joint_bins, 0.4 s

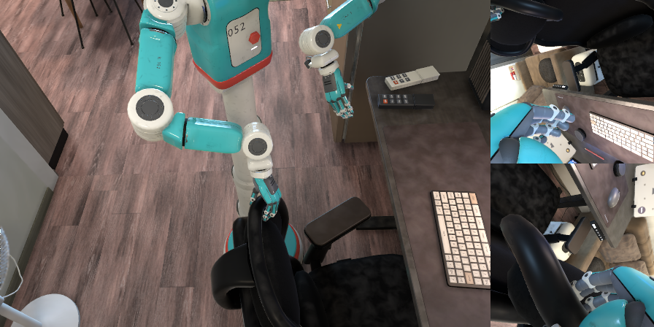R joints 63 46 -87 96 -139 73 -155, 358 -196 1202, -15 -53 -83, 86 34 -37, 21, tips 11 15 82, 14 48 83, 6 45 83, -8 49 80, -18 54 73. L joints 77 46 -104 133 28 -84 20, 300 117 1265, 37 61 -70, -53 76 38, 61, tips 10 5 82, 14 -66 83, 3 -67 83, -8 -67 80, -19 -66 69. Torso joints 736. Camera 730 -415 1936, -53 29 -80, 59 80 -10

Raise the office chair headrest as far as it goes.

138 136 133 145 137 143 127 24 128 129 127 128 128 128 128 127 127 128 127 128 128 128 128 111 125 92 123 81 135 97 247 128 128 128 128 128 128 128 128 128 128 128 128 128 128 128 128
